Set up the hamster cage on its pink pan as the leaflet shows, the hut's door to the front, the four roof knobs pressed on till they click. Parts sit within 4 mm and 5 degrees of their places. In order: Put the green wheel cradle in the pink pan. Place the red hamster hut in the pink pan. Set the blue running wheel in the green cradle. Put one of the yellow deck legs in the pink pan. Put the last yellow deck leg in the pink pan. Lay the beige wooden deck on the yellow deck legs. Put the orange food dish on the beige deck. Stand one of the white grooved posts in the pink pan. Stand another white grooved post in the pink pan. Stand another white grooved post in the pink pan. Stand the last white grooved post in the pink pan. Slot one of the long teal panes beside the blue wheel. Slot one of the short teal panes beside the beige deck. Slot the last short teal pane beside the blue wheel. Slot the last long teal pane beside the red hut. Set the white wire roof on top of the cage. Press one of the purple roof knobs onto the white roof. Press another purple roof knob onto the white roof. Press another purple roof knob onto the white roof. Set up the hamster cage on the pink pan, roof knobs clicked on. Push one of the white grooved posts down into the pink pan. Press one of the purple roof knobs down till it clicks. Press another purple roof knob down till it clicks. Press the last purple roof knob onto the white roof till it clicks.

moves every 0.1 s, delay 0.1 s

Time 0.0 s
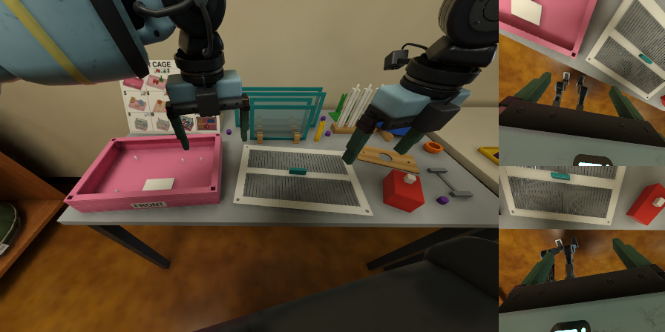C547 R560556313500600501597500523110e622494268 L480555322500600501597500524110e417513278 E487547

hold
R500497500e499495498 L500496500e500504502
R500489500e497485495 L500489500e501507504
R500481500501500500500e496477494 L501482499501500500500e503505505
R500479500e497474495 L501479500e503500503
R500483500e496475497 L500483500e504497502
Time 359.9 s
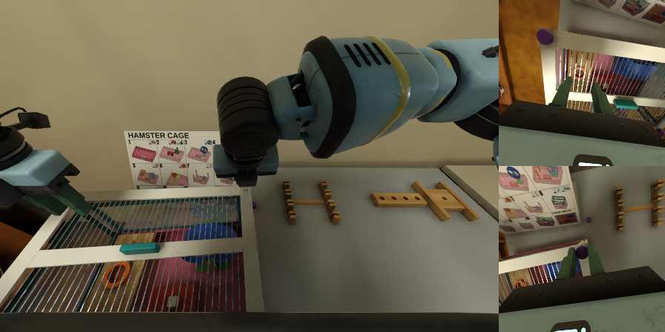C545 R495578318497594535600500508022e573516299 L416569294500600502600500501038e357538249 E500545

R500508500
hold
hold
hold
R500502502
R500505503
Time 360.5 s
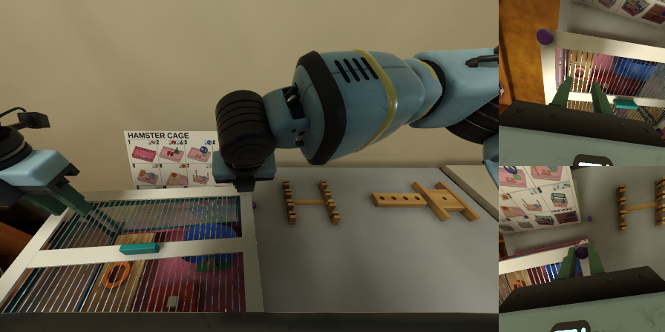C545 R495580318497594535600501508022e573517300 L416569294500600502600500501038e357538249 E500545

R500506502
R500505500
R500505499
R500500500
hold
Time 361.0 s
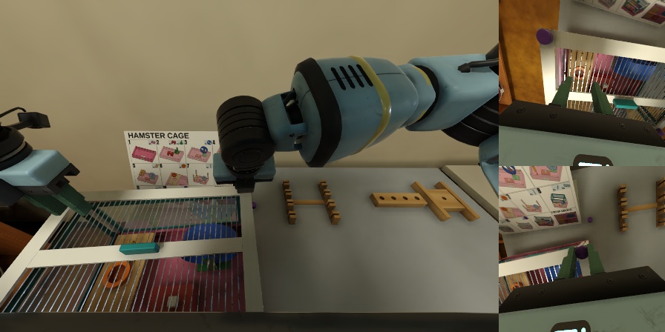C545 R495581318497594535600501508022e573518300 L416569294500600502600500501038e357538249 E500545

hold
hold
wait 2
R500500499
R500499499
R500499499
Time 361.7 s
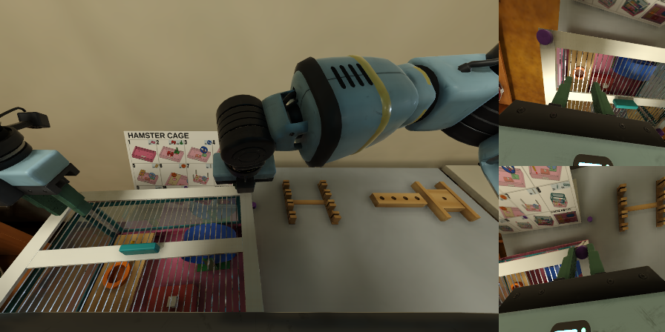C545 R495581318497594535600501508022e573518300 L416569294500600502600500501038e357538249 E500545

R500501499
R500504500
R500505500
R500505500
R500505500
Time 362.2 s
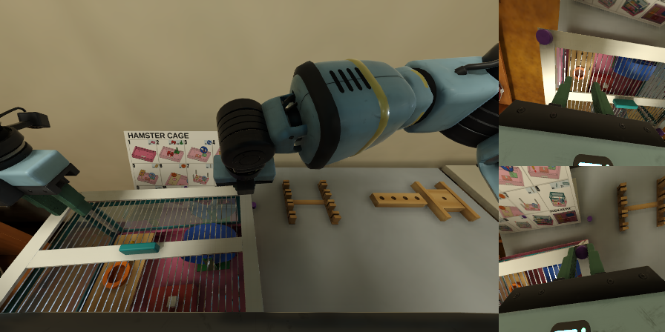C545 R495583318497594535600501508022e573519301 L416569294500600502600500501038e357538249 E500545

R500506500
R500506500
R499505500
R500500500
hold
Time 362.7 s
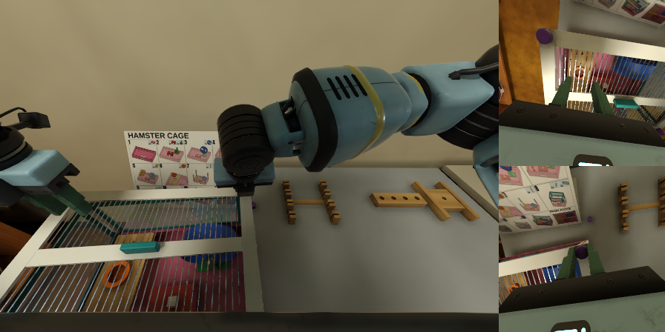C545 R495584318497594535600501508022e573520301 L416569294500600502600500501038e357538249 E500545

hold
R500500500
hold
hold
R500503500
R500507500
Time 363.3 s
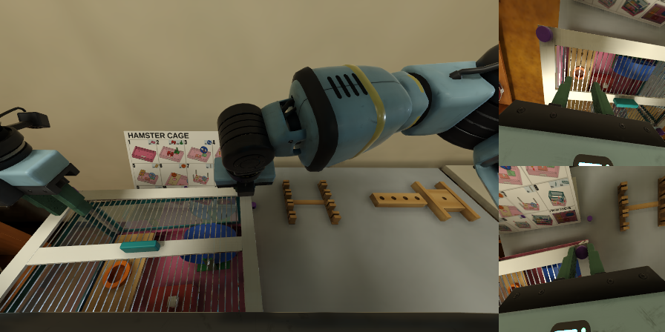C545 R495584318497594535600501508022e573520301 L416569294500600502600500501038e357538249 E500545

R500509499
R500512499
hold
hold
R500508500
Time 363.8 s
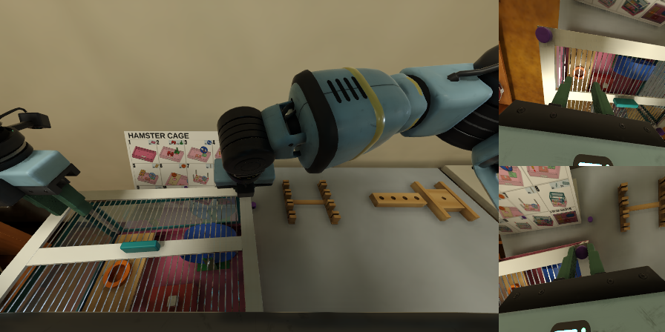C545 R495584319496593537600501507022e573520301 L416569294500600502600500501038e357538249 E500545

R500504500
R500502500
R500501500
R499500500
hold
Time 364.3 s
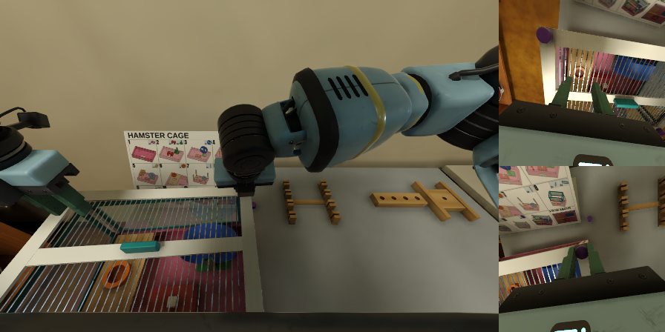C545 R495584318497594535600501508022e573520301 L416569294500600502600500501038e357538249 E500545

hold
R500501500
R500501500500499500516
hold
hold
hold
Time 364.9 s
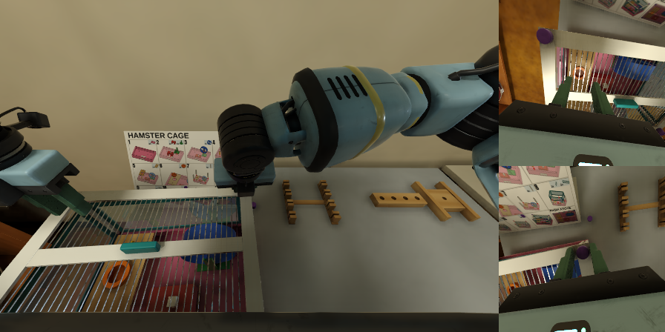C545 R495584318497594535600500508038e573520301 L416569294500600502600500501038e357538249 E500545

R500499500
R500491500
R500480500500500500512
R501468502499499499500
R502464506497497499500e503482493
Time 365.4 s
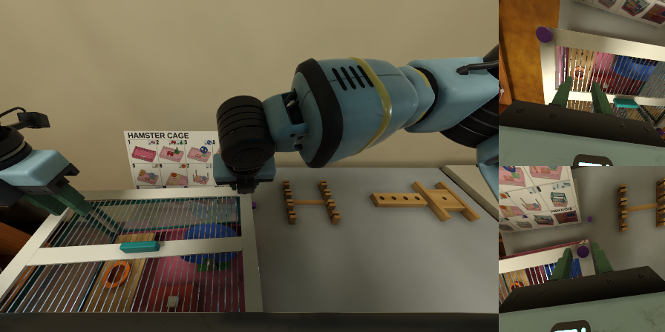C545 R495578318497594535600500509048e573517300 L416569294500600502600500501038e357538249 E500545

R504484516494493499500
R506511525491488499500
R508531529489486498500
R509537530489486497500
R508541528490487497500
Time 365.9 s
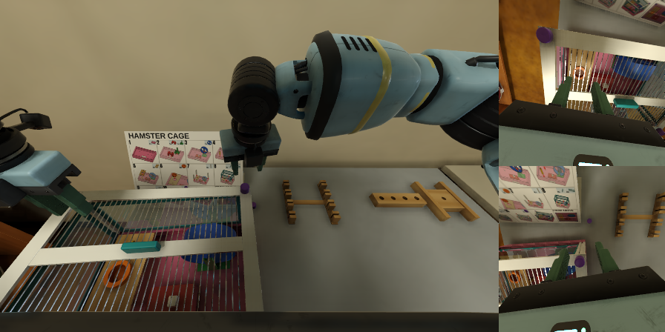C545 R498580330495598520596500527050e576525302 L416569294500600502600500501038e357538248 E500545

R507544525491487497500
R507546521493489496500e489527506
R506548518494491497500e487525505
R504550514496494498500
R503551510498495498500
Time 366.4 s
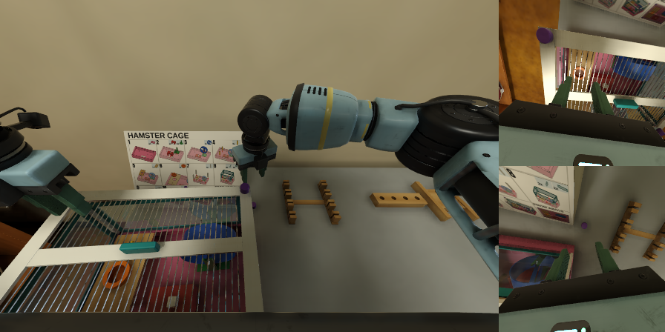C545 R502605342499600503589500546050e570540305 L416569293500600502600500501038e357538248 E500545

R502552506499497499500
R501551502499499500500
R501546501e492523499
R500538500
R500527500
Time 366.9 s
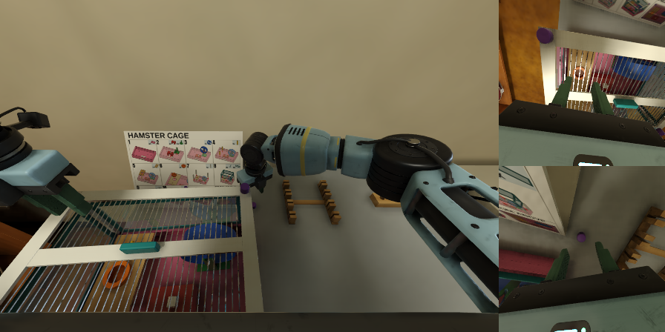C545 R503632344500600501587500549050e565555304 L416569294500600502600500501038e357538249 E500545

R500518500
R500508500
hold
hold
R499512500
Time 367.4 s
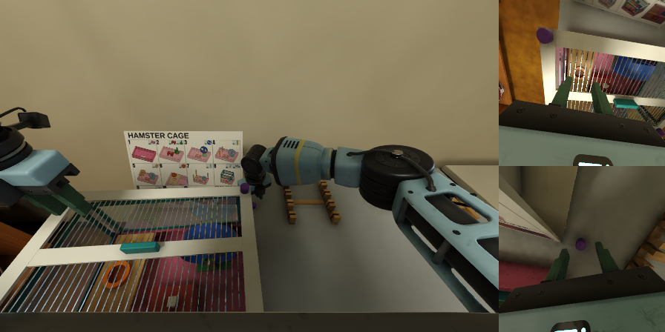C545 R503638344500600501587500549050e565558304 L416569294500600502600500501038e357538249 E500545

R499523501499500500500
R499525500
R500519501
R500511500
hold
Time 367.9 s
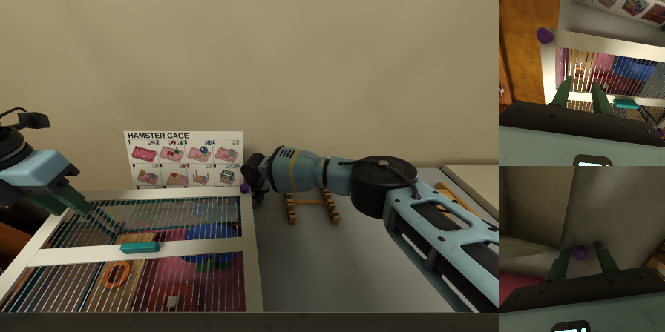C545 R503648344500600500587500549050e561564303 L416569294500600502600500501038e357538249 E500545

R500504500500500500500
R500504500500500500460
R500504500500500500460
R500504499499500500460
hold
